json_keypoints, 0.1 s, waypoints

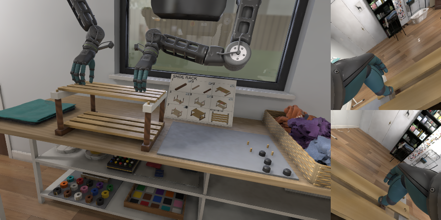R 228 -388 261, 1 1 -100, 100 -1 1, 47, tips 15 16 125, 21 78 126, 4 77 126, -13 77 122. L 228 -137 262, 1 -1 -100, -100 1 -1, 46, tips 15 -16 124, 21 -77 125, 4 -77 125, -12 -78 121. Base. Camera 988 116 426, -94 -17 -31, -21 98 8
{"right": {"points": [226.8, -388.4, 381.4, 194.4, -387.5, 261.1, 261.1, -388.1, 261.6], "thumb": [15.3, 15.8, 124.7], "index": [21.2, 77.5, 125.6], "middle": [4.2, 77.3, 125.6], "ring": [-12.6, 77.4, 121.5]}, "left": {"points": [226.8, -136.4, 381.7, 195.1, -136.9, 261.3, 261.4, -137.8, 262.1], "thumb": [14.9, -15.7, 124.3], "index": [20.5, -76.9, 125.3], "middle": [3.6, -77.1, 125.3], "ring": [-12.4, -77.6, 121.4]}, "base": [0.0, 0.0, 0.000]}

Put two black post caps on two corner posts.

{"right": {"points": [226.4, -383.1, 384.5, 194.4, -382.1, 264.2, 260.7, -382.5, 264.8], "thumb": [15.5, 16.0, 124.7], "index": [21.1, 78.2, 125.6], "middle": [4.2, 77.2, 125.6], "ring": [-12.6, 77.5, 121.5]}, "left": {"points": [226.7, -132.5, 384.7, 194.7, -131.9, 264.4, 260.9, -132.7, 265.0], "thumb": [14.8, -16.1, 124.3], "index": [20.5, -78.0, 125.3], "middle": [3.7, -76.3, 125.2], "ring": [-12.3, -77.0, 121.4]}, "base": [0.0, 0.5, 0.000]}
